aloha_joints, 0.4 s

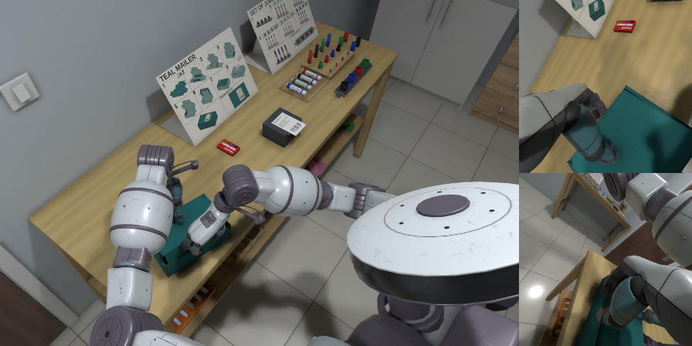R joints 60 27 -42 118 53 -81 -24, 611 27 884, 19 -3 -98, 18 98 0, 30, tips 21 33 153, 30 83 154, 6 83 154. L joints 89 20 -64 80 60 -94 21, 761 6 871, -43 26 -86, -74 44 50, 75, tips 22 -11 154, 30 -106 155, 6 -106 154. Torso joints 453. Base. Camera 141 341 1920, 40 -47 -79, -74 -67 2
[1.554, 0.346, -1.121, 1.395, 1.042, -1.634, 0.363, 0.63, 0.022, -0.011, 0.154, 0.030, -0.106, 0.155, 0.006, -0.106, 0.154, 1.045, 0.466, -0.733, 2.058, 0.920, -1.418, -0.423, 0.25, 0.021, 0.033, 0.153, 0.030, 0.083, 0.154, 0.006, 0.083, 0.154, 0.453, 0.000, 0.000, 0.000]

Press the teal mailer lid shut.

[1.508, 0.400, -1.104, 1.494, 0.985, -1.530, 0.380, 0.48, 0.021, -0.015, 0.154, 0.030, -0.103, 0.155, 0.006, -0.103, 0.154, 1.019, 0.481, -0.759, 2.168, 0.822, -1.422, -0.378, 0.25, 0.021, 0.032, 0.153, 0.029, 0.083, 0.154, 0.006, 0.083, 0.155, 0.453, 0.000, 0.000, 0.000]
